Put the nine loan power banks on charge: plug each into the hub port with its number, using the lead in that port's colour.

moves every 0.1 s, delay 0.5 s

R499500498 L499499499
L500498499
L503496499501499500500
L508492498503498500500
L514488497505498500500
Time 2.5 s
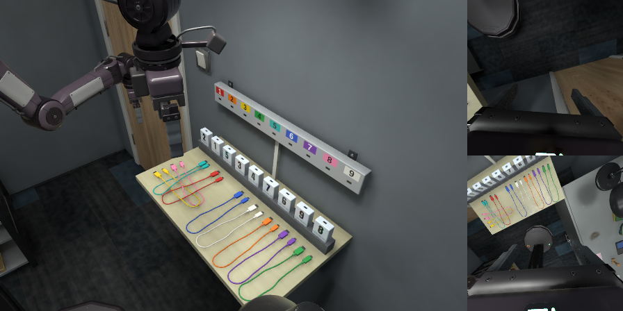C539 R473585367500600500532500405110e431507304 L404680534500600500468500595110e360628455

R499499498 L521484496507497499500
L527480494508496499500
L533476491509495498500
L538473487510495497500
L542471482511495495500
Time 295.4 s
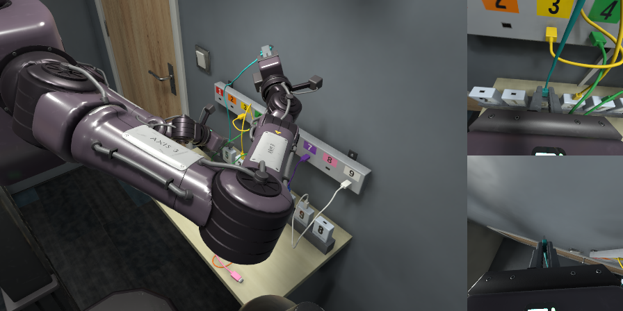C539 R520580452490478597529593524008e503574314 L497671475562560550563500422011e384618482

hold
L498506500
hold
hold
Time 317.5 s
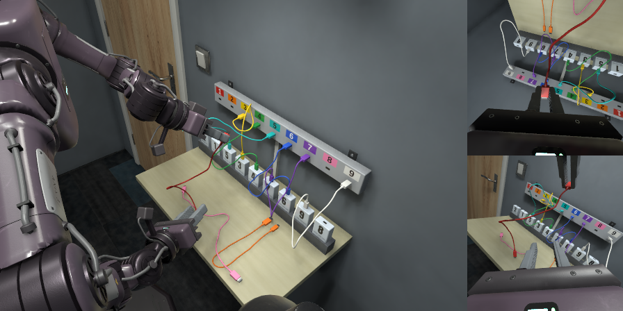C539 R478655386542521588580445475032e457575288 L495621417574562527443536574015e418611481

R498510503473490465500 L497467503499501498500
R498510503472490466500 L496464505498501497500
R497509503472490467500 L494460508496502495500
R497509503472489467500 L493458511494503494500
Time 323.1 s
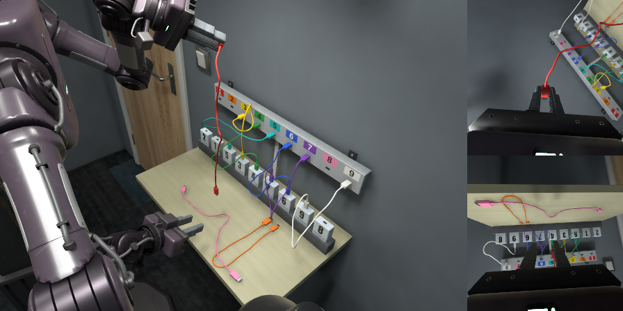C539 R476671389561544566426500568032e458591295 L494565423587547517450578538015e427604473

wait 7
R501496507
R505492516499501501500
R510488525499501502500
R514485531499501503500
R516485532499501503500
R517487529499501502500
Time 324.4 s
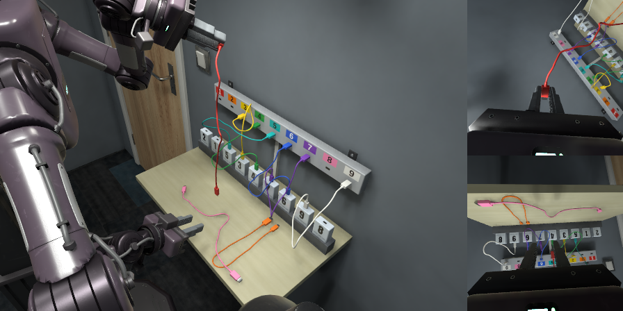C539 R476671389561544566426500568032e458591295 L494565423587547517450578538015e427604473

R515492522e511503511
R511495516
R506497508
R501499503
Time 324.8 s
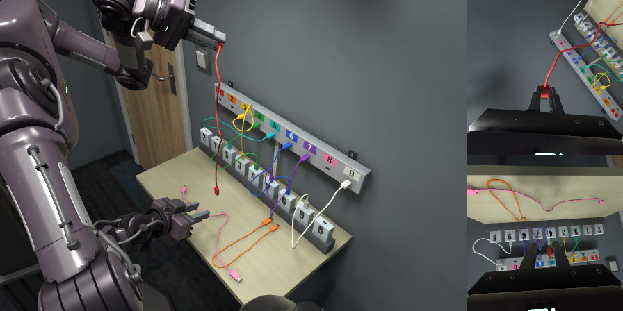C539 R482665401560547565427498569032e462592298 L494565423587547517450578538015e427604473

hold
hold
hold
hold
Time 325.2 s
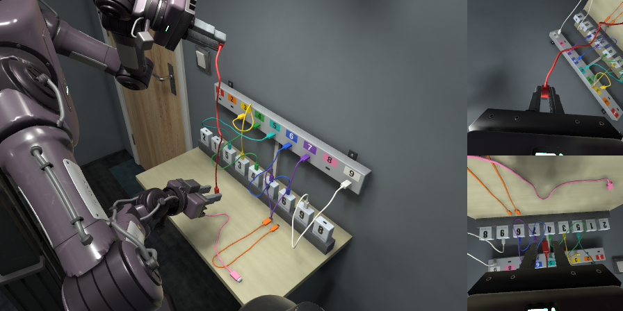C539 R488663409560548564428498569032e465593301 L494565423587547517450578538015e428604473

R500499502499498499500
R501498504498497499468
R501498503
hold
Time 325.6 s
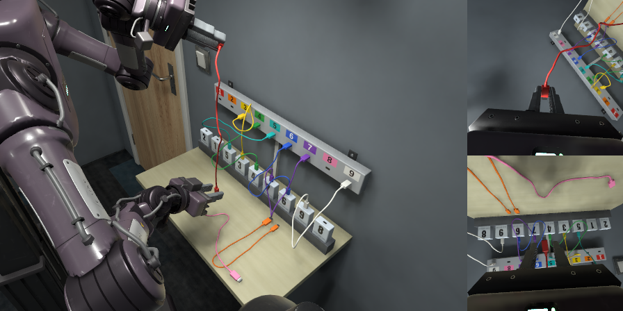C539 R488663410560548564428498569032e465593301 L494565422587547517450578538015e428604473

hold
hold
hold
hold
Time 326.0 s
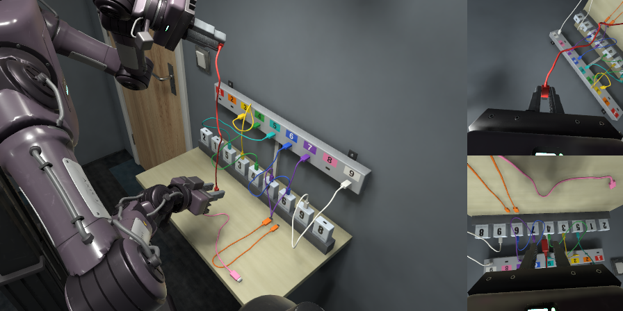C539 R489662411559549565426500567032e465593301 L494565423587547517450578538015e428604473

hold
L500500508504503499500
L502502517509506497500
L504504528514509495500
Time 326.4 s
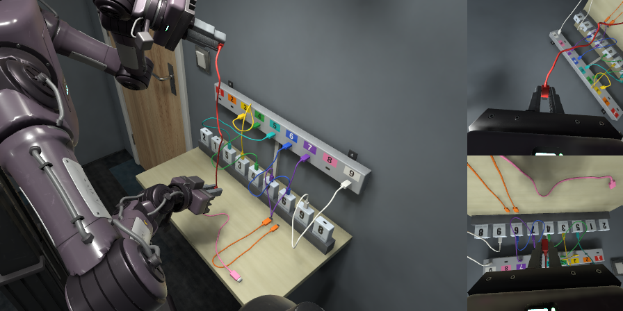C539 R489662411559549565426500567011e465593301 L494565423587547517450578538015e428604473

R498499502 L506504537520512494500
R497494507499500501500 L508504545525514492500
R495489514499500502500 L509502549528514491500
R492488526497502503500 L509499552530513490500
R489488538496503505500 L508495552531512490500e461515511
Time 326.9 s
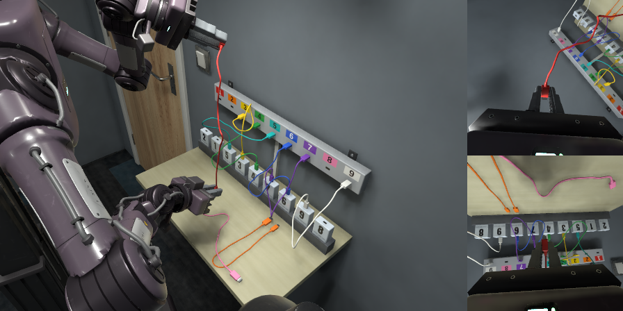C539 R489662410559549565426499567011e465593301 L496566427589543516455575548015e422608478

R487488547495504506500 L502492551529510494500e480515490
R486488550495504506500 L497491551525508498500e501511477
R486490543496503505500 L493493542518507502500e516498489
R489492534497503503500 L489494532513505505500e522481514
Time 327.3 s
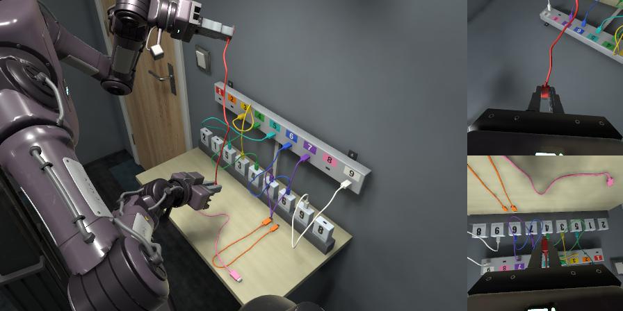C539 R488660415558551564426499568011e467595304 L500567447596527510476554581015e402619487

R490493528498502502500 L487494526510504506500e515471534
R489493527498502502500 L487494526509504507500e503467546
R488494529498502502500 L484494526508504509500e486456560
R488494532498502502500 L481495527506505511500e470445567
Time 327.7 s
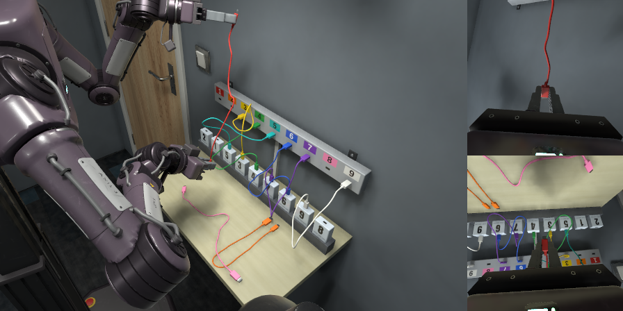C539 R483655435556560557430498572011e471607323 L501564469599516504493518598015e400622483

R487494533497502502500 L479496528505505512500e463443557
R487495536 L477498530506506513500e459446544
R490498545499502500500 L472503535507508516500e453446534
R497504549501502498500 L468509538506510518500e450449524
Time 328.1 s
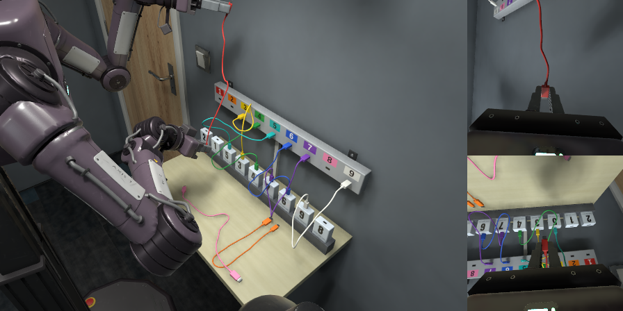C539 R479652448556564552433498574011e472613338 L496562481597525501499503600015e400608502

R509515544504501494500 L470517536505510517500e454460514
R520524534507501491500 L476524528504508513500e462473506
R526527525509500490500 L484526518503506509500e469482501
R524527517508499491500 L491525509502504506500e477486500
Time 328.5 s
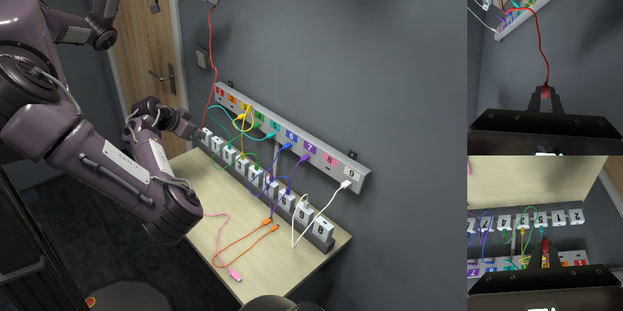C539 R474650465556567548435499576011e470617358 L487561495590543496507494600015e382583523

R516523509505499495500 L496520502e481491498
R508516503 L498515498e486496498
R503508500 L498510498e493499499
L498506498
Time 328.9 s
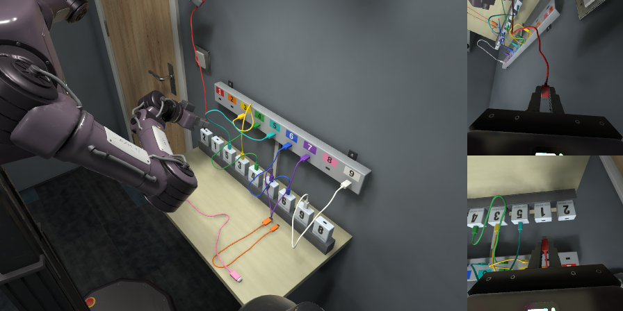C539 R480658484564558551437501578011e466616372 L475570510577563489522490597015e363569527

hold
hold
L500499498
hold
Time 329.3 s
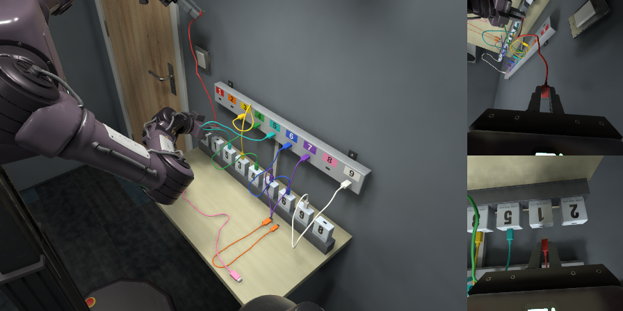C539 R486667488567551554437500577011e464618374 L474578512574566488525490596015e357567526

hold
hold
R500499497 L499499497
R500499496 L500499495
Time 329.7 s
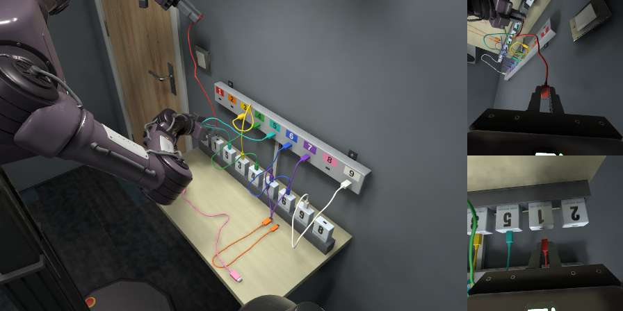C539 R486667488566551555437500577011e464618374 L473580512574566488525490596015e356567526

hold
hold
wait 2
R501504499500501500500
R501509498
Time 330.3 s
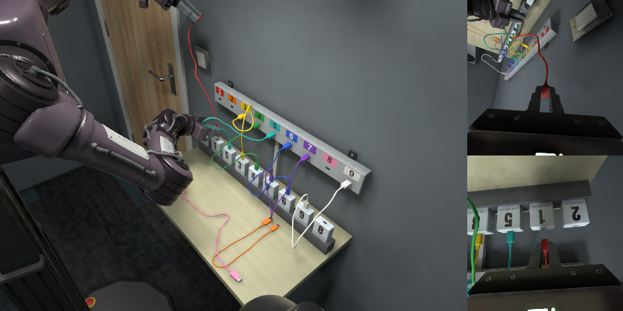C539 R486667488566551555437500577011e464618374 L474579511575566488525490596015e357567526

R500508498
R500504499
R499501499
hold
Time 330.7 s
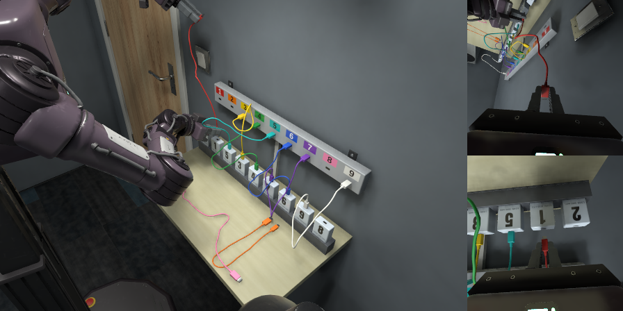C539 R487668488567551554437500578011e464618374 L474579511574566488525490596015e356567526

hold
hold
R499501498
R498502499499500500500
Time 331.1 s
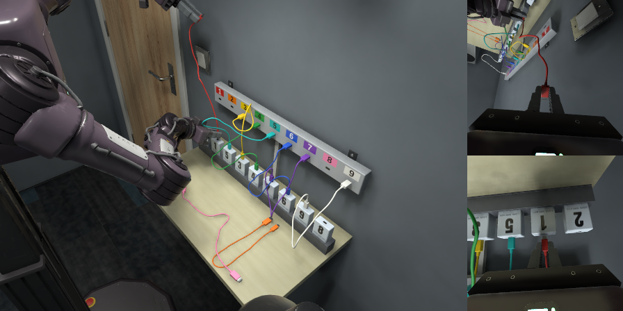C539 R487671488567551554437500578011e463618374 L474580511574566488525490596015e357567526

R499503499
R499503499
R499504498
R499506498
R499509498
R499510498
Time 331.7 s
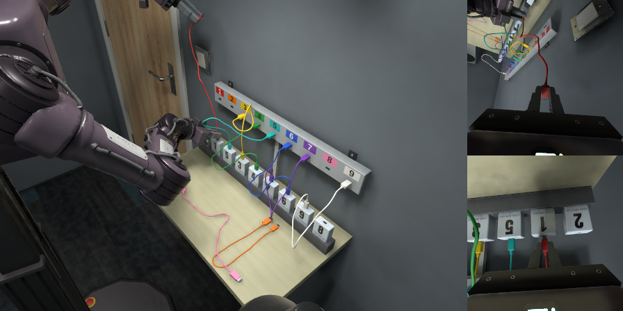C539 R486671488567552553437501578011e463618375 L474579511574566488525490596015e357567526

hold
R499507498499499501500
hold
hold
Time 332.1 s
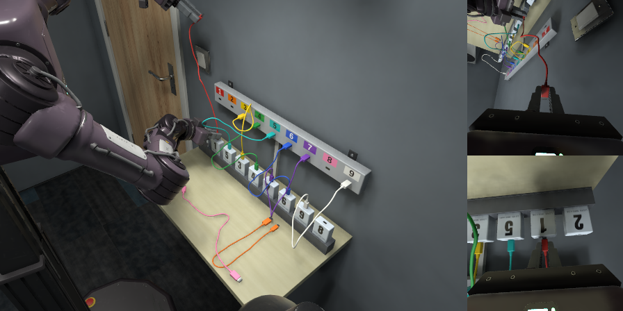C539 R487672488567551554437500578011e462619375 L473579511575566488525490596015e357567526

R499509498
R499511498
R499513498
R499514498
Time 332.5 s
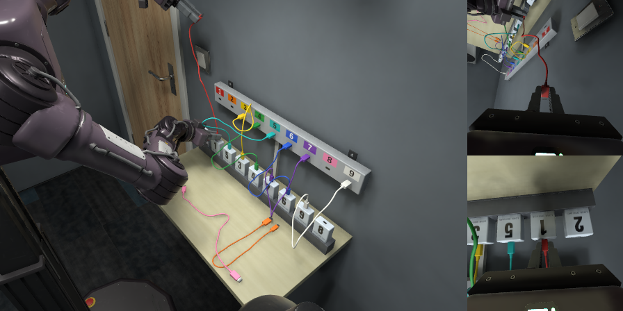C539 R486673488568550554437500578011e462619376 L473579511575566488525490596015e357567526

R500511498
R500508498
R499505498
R499503498
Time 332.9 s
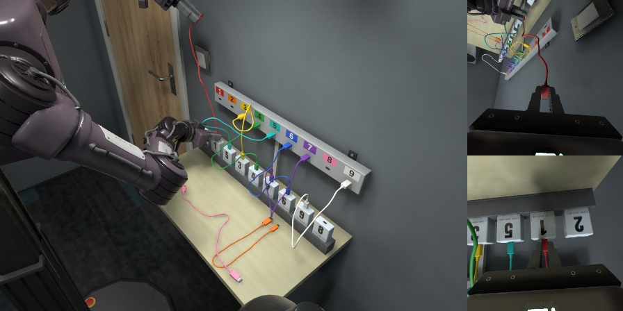C539 R486673488568549555437500578011e462619376 L473579511575566488525490596015e357567526

hold
hold
hold
hold
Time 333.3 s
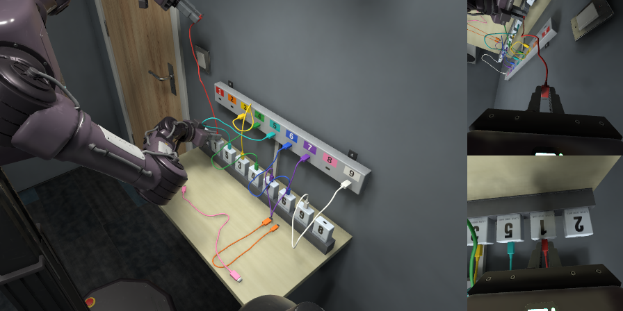C539 R487673488567550554437500578011e462619375 L474580511574566488525490596015e357567526

R499503498499500501513
hold
hold
hold
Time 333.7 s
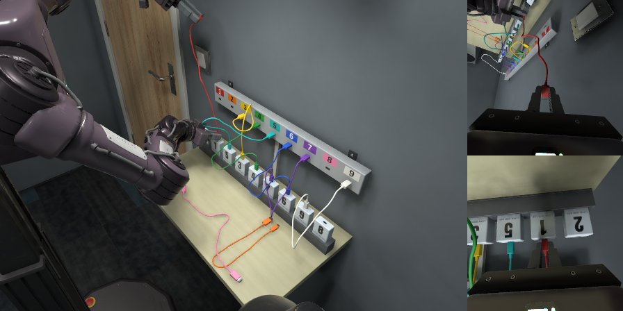C539 R486673488567551554437500578011e462619375 L473579511575566488525490596015e357567526

hold
hold
R499497497
R494493493
R488486489
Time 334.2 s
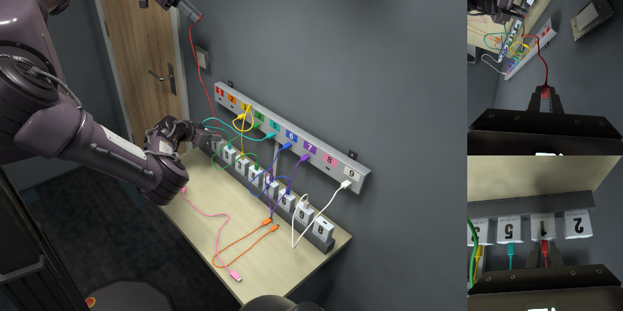C539 R486674488567552554437501578024e462619375 L474580512574566488525490596015e357567526

R482477485498500503500
R479468481496500506500
R477461478494500508500
R478458474494499509500 L499499498500500501500
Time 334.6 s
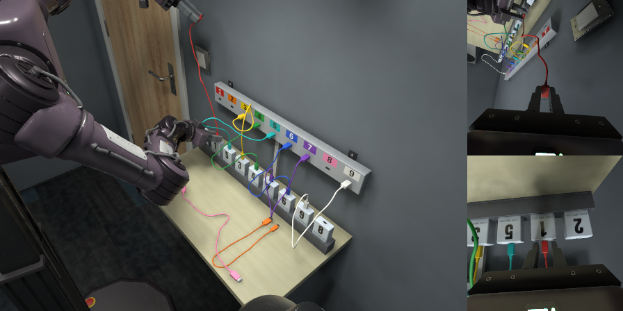C539 R485673487566552554437500578024e463619374 L474579511575566488525490596015e357567526

R485463463499498508500 L500502497499497504500
R494472453506497504512 L500506496497494509500e522500502
R502484452510496500500e512490445 L501509494496492512500e527495503
R507493457512496498500 L501510494495490514500e528488502
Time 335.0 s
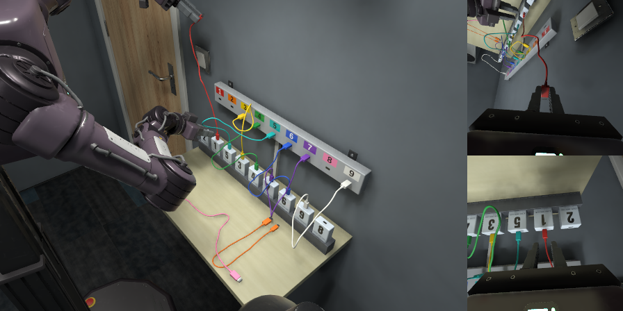C539 R477660479562560551437500577024e468617368 L474579511575566488525490596015e356567526

R507498460511496498500 L500511495495489515500e524478501
R505501463509497498500 L499511496496488515500e519467501
R503503466507497498500 L498510497497487514500e517462498
R503503468506497498500 L498510497497487514500e519462495
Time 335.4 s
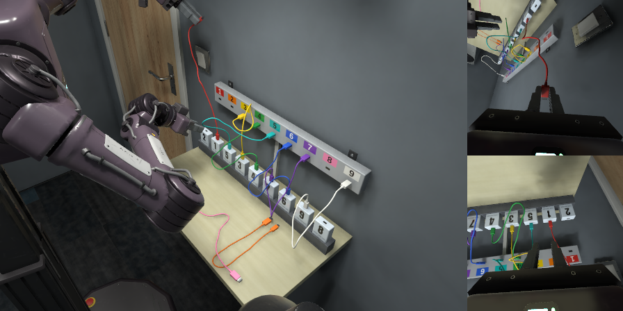C539 R473648462555561557433491574024e473614349 L474582511567573490518497598015e364566527

R504505463506497499500 L499515495497485516500e525461492
R505510452505496500500 L500524493497480520500e536458486
R506514442505495500500 L502534492499475521500e544461481
R507515439504495500500 L504546491501474517500e544474480
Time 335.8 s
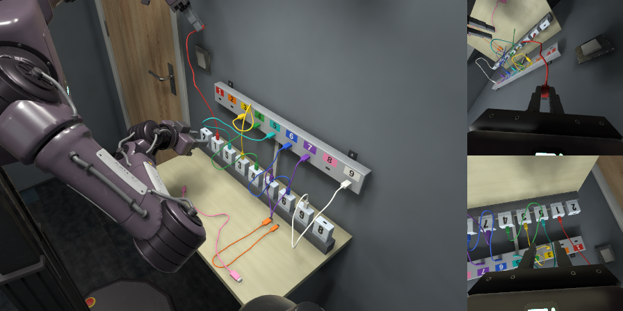C539 R476648446553551568429483568036e474607328 L474587509551586495499506600015e372553527

R505515440504495500500 L505556491501476512500e539496486
R504516442504495500500 L504560492500481506500e531515494
R504515446503495500500 L504560494500486501500e523523498
R503512453502495500500 L503557497500490499500e518525500
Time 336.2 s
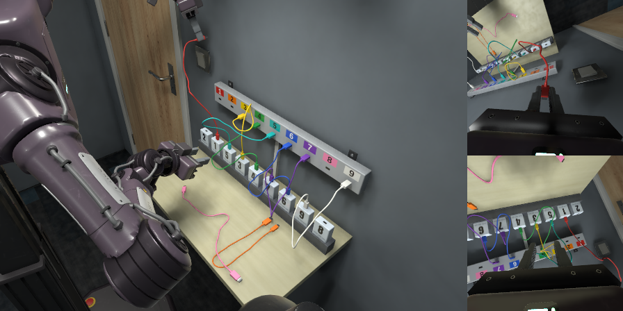C539 R478652426549545575425478562036e470595307 L475597507525597503468506595015e386536522

R502509462502496499500 L502554499500494499500e516525499
R501507473502498499500 L503549500500497499500e514523499
R501505483501499500500 L503540502e511519498
R500502493 L505527505
